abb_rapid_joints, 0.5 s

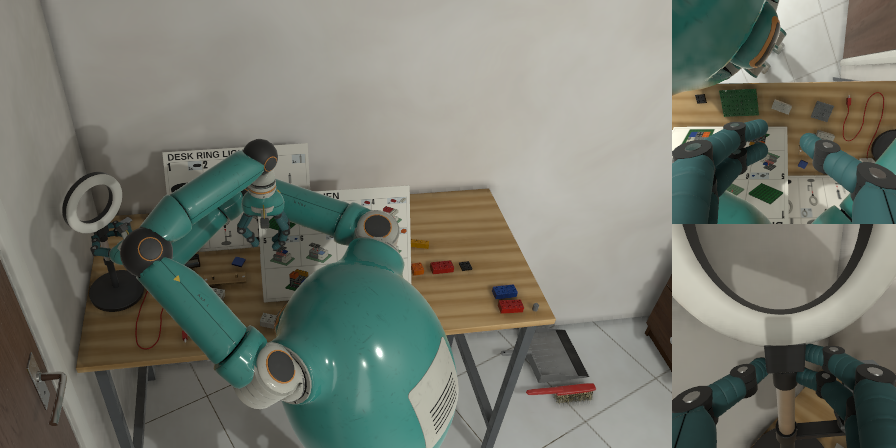R joints 120 23 -101 77 21 -83 -159, 720 22 223, 97 -19 -14, -19 -98 2, 23, tips 0 -20 144, 12 22 146, -12 17 145. L joints 147 37 -64 103 131 -98 -40, 262 -52 369, -1 0 -100, 82 57 -1, 28, tips 0 23 145, 12 -22 147, -12 -22 147. Torso joints 419. Base. Camera -398 847 1416, 35 -66 -67, -87 -50 3
T_ROB_R: MoveAbsJ [120.0,23.0,-101.2,76.8,21.4,-82.8,-158.8], vmax, fine, tool0;
T_ROB_R: g_MoveTo 22.7;
T_ROB_R: Set_thumb [0.0,-20.5,144.1];
T_ROB_R: Set_index [11.5,22.1,146.0];
T_ROB_R: Set_middle [-11.5,16.5,145.4];
T_ROB_L: MoveAbsJ [146.6,37.4,-63.9,102.6,131.2,-98.2,-39.6], vmax, fine, tool0;
T_ROB_L: g_MoveTo 28.0;
T_ROB_L: Set_thumb [0.0,22.9,145.0];
T_ROB_L: Set_index [11.5,-22.3,146.6];
T_ROB_L: Set_middle [-11.5,-22.0,146.5];
Set_torso [419.5];
Set_base [0.0,0.0,0.0];

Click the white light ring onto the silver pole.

T_ROB_R: MoveAbsJ [119.4,22.8,-101.5,76.9,21.9,-82.5,-158.8], vmax, fine, tool0;
T_ROB_R: g_MoveTo 2.8;
T_ROB_R: Set_thumb [0.0,-16.6,142.4];
T_ROB_R: Set_index [11.5,21.0,146.9];
T_ROB_R: Set_middle [-11.5,13.1,144.4];
T_ROB_L: MoveAbsJ [146.7,37.4,-63.8,102.3,131.2,-98.4,-39.7], vmax, fine, tool0;
T_ROB_L: g_MoveTo 31.5;
T_ROB_L: Set_thumb [0.0,24.9,145.0];
T_ROB_L: Set_index [11.5,-24.3,146.6];
T_ROB_L: Set_middle [-11.5,-24.0,146.5];
Set_torso [418.7];
